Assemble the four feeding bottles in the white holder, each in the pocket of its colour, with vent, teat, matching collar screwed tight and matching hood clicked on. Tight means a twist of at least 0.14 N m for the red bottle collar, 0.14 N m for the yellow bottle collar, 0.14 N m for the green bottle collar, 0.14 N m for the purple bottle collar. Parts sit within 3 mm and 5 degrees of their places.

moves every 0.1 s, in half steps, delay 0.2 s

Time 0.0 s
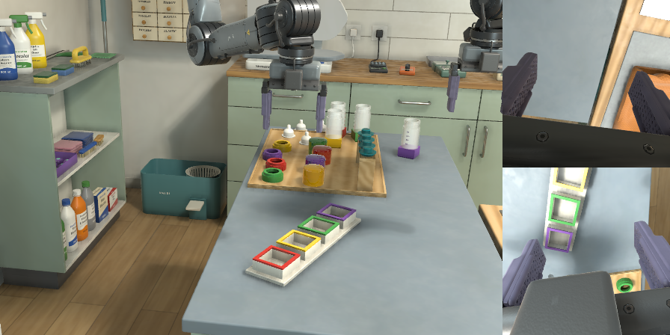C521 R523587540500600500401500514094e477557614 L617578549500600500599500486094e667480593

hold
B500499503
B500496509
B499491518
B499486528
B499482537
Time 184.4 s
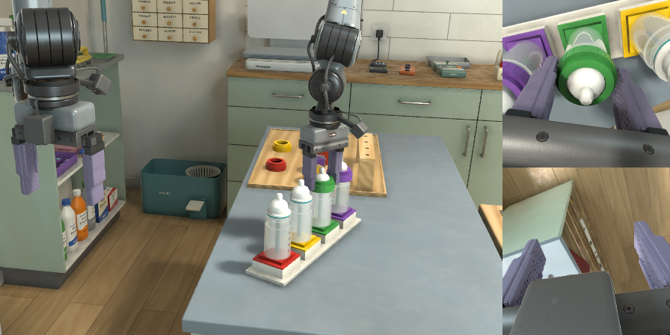C521 R437584444500600500405500531094e406561523 L540620549500600500408500461056e556500601

L499504504500600498500e500502500
L499504504500602498500e500502500
L500504502502602500500e498504500
L500504502502600500500e498504496
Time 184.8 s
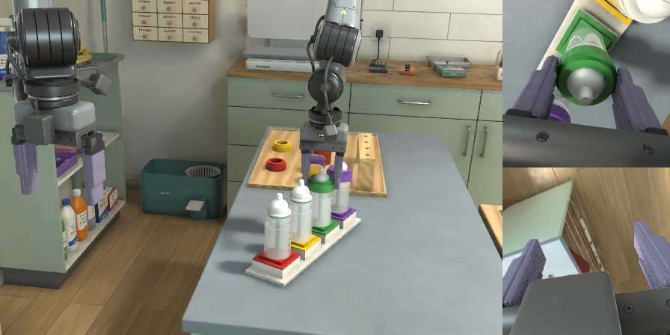C521 R437584444500600500405500531094e406561523 L540620549500600500407500537056e556500601

L500504502500600500500e500502498
L500504502500594500500
L500504502500558500500
hold
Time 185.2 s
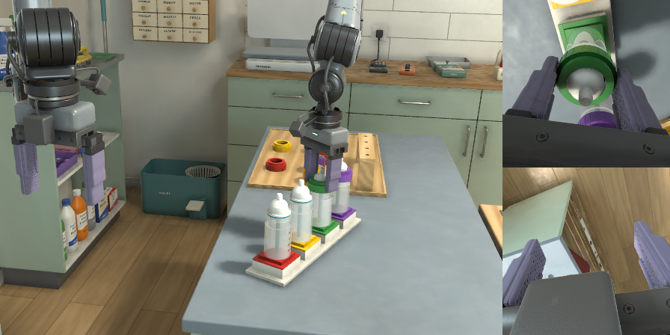C521 R437584444500600500405500531094e406561523 L540620549500600500457500590056e556499600

hold
L500504502500500498500
hold
hold
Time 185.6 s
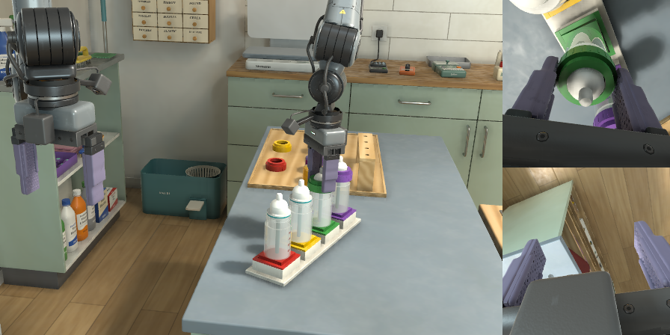C521 R437584444500600500405500531094e406561523 L540620549500600500465500594056e556498600

L500504502500500500513
hold
hold
hold
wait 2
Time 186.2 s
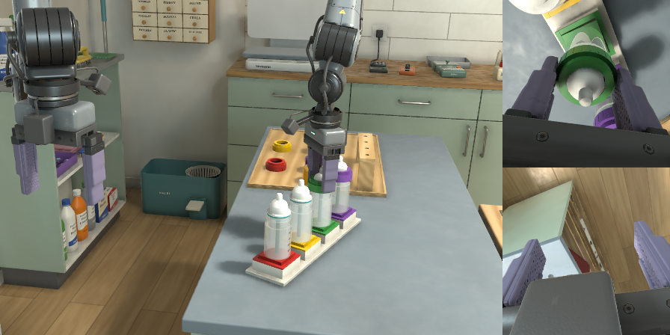C521 R437584444500600500405500531094e406561523 L540621550500600500465500594068e556499600

L500498500500492500500
L500500500500456500500
L500500500500418500500
L500500500500402500500
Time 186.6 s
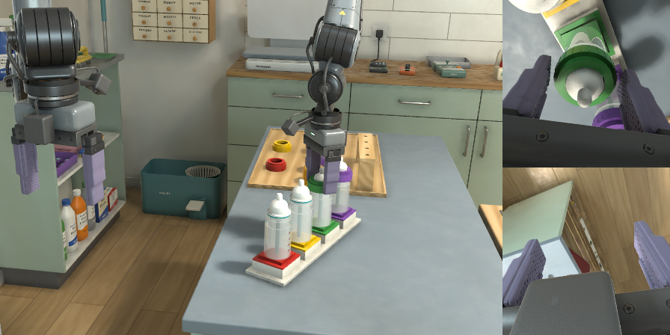C521 R437584444500600500405500531094e406561523 L540621549500600500458500591069e556500601

L500500500500398500500
L500500500500398498500
L500500500500398498500
L500500500498398500500
